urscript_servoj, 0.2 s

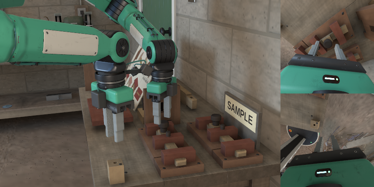R joints 51 44 -83 106 -123 78 16, 487 -195 167, 0 1 -100, 74 -67 0, 28. L joints 51 23 -84 80 56 -75 -141, 563 87 102, 0 -1 -100, 36 93 -1, 55. Torso joints 872. Base. Camera 698 -900 495, -19 93 -30, 98 19 -4
servoj([0.8926, 0.7618, -1.4547, 1.8447, -2.1463, 1.3566, 0.2835]) # right
rq_move(191) # right
servoj([0.8978, 0.3971, -1.4667, 1.3929, 0.9831, -1.3037, -2.4635]) # left
rq_move(127) # left
set_torso([0.872])
set_base([0.000, 0.000, 0.0000])

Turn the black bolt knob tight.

servoj([0.8933, 0.7623, -1.4545, 1.8470, -2.1463, 1.3583, 0.2850]) # right
servoj([0.9264, 0.4455, -1.4787, 1.5198, 0.9984, -1.3523, -2.3948]) # left
set_base([0.000, 0.000, 0.0001])
